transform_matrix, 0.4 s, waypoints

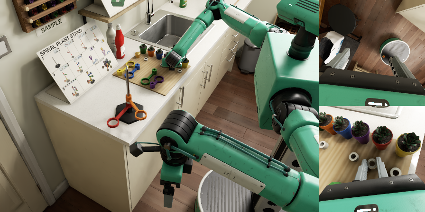R 566 -415 32, 13 -69 -71, -98 -18 0, 24. L 436 546 335, 0 0 -100, 0 -100 0, 110. Base. Camera 415 933 979, 11 -72 -69, -98 -18 3
right matrix: 0.129 -0.983 0.130 0.566 -0.696 -0.183 -0.694 -0.415 0.707 -0.001 -0.708 0.032; gripper: 0.024
left matrix: 1.000 0.001 -0.002 0.436 0.001 -1.000 -0.001 0.546 -0.002 0.001 -1.000 0.335; gripper: 0.110
base: 0.000 0.000 0.000

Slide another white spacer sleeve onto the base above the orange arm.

right matrix: 0.395 -0.830 0.393 0.588 -0.588 -0.557 -0.586 -0.367 0.706 0.000 -0.708 0.102; gripper: 0.000
left matrix: 1.000 0.001 -0.001 0.435 0.001 -1.000 -0.001 0.546 -0.001 0.001 -1.000 0.335
